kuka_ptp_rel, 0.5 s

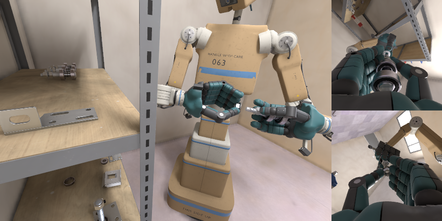R joints 22 8 93 98 -92 -128, 462 17 458, -15 99 -4, -86 -11 49, 14, tips 0 -21 179, 43 18 183, 14 18 183, -14 18 183, -43 18 183. L joints 7 27 98 121 -77 156, 451 123 448, 11 -99 9, 81 14 57, 18, tips 0 26 178, 43 -18 184, 14 -18 184, -14 -18 184, -43 -18 184. Torso joints 515. Camera 1021 -76 648, -88 -25 -40, -30 95 7

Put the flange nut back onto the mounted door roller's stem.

R: PTP_REL {A1 -0.53, A2 -3.49, A3 3.41, A4 -6.78, A5 0.73, A6 2.91}
R: GRIP(0.0)
L: PTP_REL {A1 0.05, A2 -0.07, A3 -0.01, A4 -0.10, A5 -0.01, A6 0.06}
L: GRIP(2.7)
